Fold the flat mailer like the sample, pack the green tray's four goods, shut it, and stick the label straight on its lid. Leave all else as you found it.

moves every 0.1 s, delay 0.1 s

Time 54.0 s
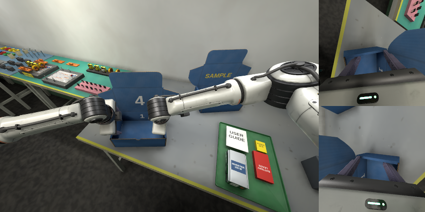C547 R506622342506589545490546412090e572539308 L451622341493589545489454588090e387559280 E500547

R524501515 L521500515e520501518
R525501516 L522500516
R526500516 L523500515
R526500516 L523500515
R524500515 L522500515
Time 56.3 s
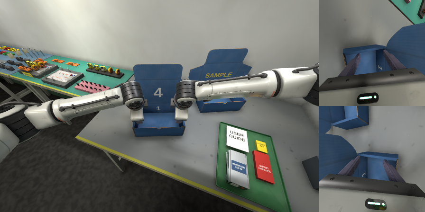C547 R526615353506589545491545411090e590534303 L476617353493589545489454588090e410561296 E500547

R523458460490483504500 L492457484496499500500
R532472454486476505500 L484461487493501499500
R537482450484472506500 L476464489490502498500
R538490449483470507500 L470466490488503498500
R539496451482470507500 L467468491487503498500
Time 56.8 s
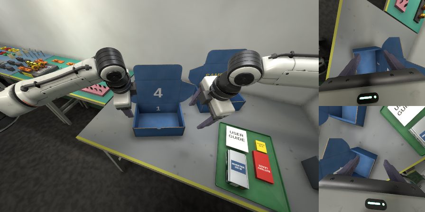C547 R541598330484596522525526407095e616526285 L467595346495594535489465593090e403551296 E500547

R540504454482470507500e528509461 L466470492487504498500e479475490
R541509456483470507500 L468472493488504499500e481473490
R542514458483470507500 L480482495493502499500e490484494
R543519460482470507500 L494494498e497496498
R544525462483470506500 Le500499500
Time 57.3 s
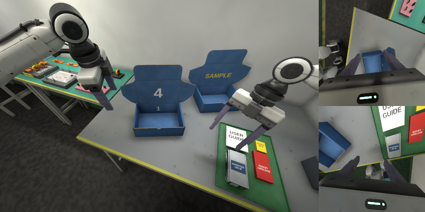C547 R564602307471593479570506429095e631531265 L453582342500598518494482598090e394540291 E500547

R542531464484472506500
R533542471487478505500
R523550479491484503500
R512534489
R504512497500497500500
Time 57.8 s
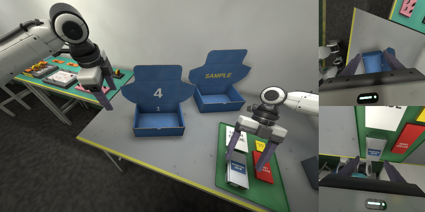C547 R581622291478581446593500462095e631539266 L453582342500598518493482598090e393540291 E500547

hold
hold
hold
hold
R500506500
R501513501500501499500
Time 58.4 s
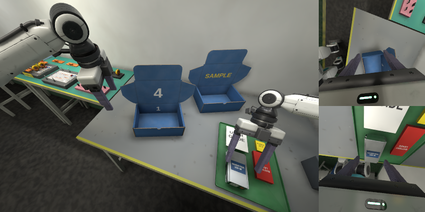C547 R581623291479582447593501464095e631540266 L453582342500598518493482598090e394540291 E500547

R501516500
R501516500
R501516500
R501515500
R500509500
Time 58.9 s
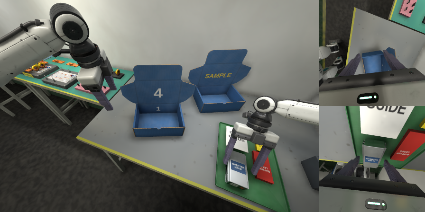C547 R582631291479582447593500463095e629543268 L453582342500598518493482598090e394540291 E500547

R500503500
hold
hold
R500500500500500500472
hold
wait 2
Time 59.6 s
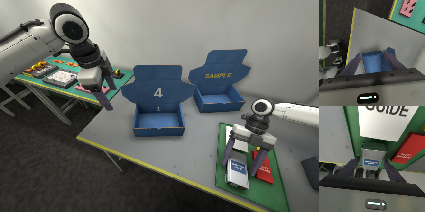C547 R582634291479582447593500463084e629544269 L453582342500598518493482598090e394540291 E500547

hold
R500500500500500500491
R500485500500500500490
R500459500500500500490e507484490
R495441504500505500500e508479488
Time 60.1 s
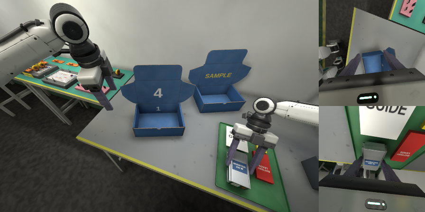C547 R582629291479582447593500463072e629543268 L453582342500598518493482598090e393540291 E500547

R485438508499512500500e506483490
R476451513499518501500e503490494
R468471518499524501500e501494496
R464487520499528501500e500498498
R463495522500529500500e501499498
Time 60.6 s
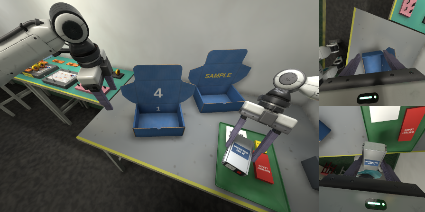C547 R570605298463582456576500435072e632536263 L453582342500598518493482598090e394540291 E500547

R464498522500530500500e500499498
R465499523500530501500e501499498
R466499523500530501500
R466500523500529500500
R466500524501529500500
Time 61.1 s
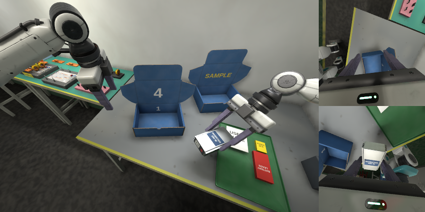C547 R551604310446582482530500405072e632535263 L453582342500598518493482598090e394540291 E500547

R466499524501529500500
R467499524500530500500
R468500524500530500500e492492516
R469500523501528501500e489490520
R470498522501527501500
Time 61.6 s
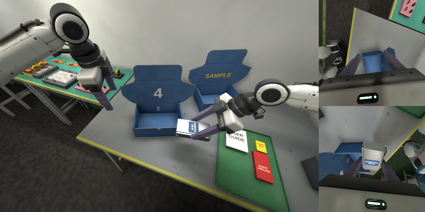C547 R533605322445583514475500403072e630534268 L453583342500598518493482598090e394540291 E500547

R471499520500527500500
R471499521500527500500e475506533
R471499521500528501500
R471499521500529501500
R470497522501529501500
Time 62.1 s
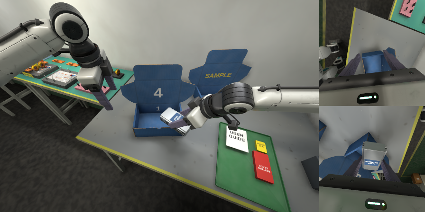C547 R518605334460583539430500428072e618533284 L453582342500598518493482598090e394540291 E500547

R470498521501529501500
R471499521500530501500
R470500522500530501500
R466504521501528501500e434508523
R459510521501523501500e430509517
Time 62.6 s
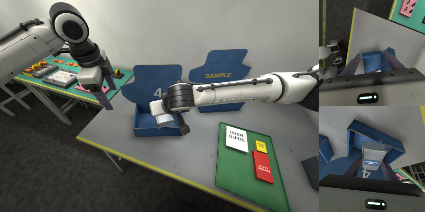C547 R501605346487582555403501476072e588538304 L453582342500598518493482598090e394540291 E500547

R460514518501517501500e437511509
R477509510500509500500
R493501503
hold
hold
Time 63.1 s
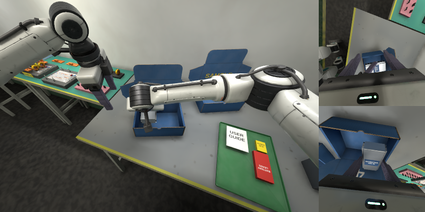C547 R488609352499582557400500497072e563541308 L453582342500598518493482598090e394539291 E500547

hold
R500520500
R501540501
R501548500e497526496
R500543500e495521496
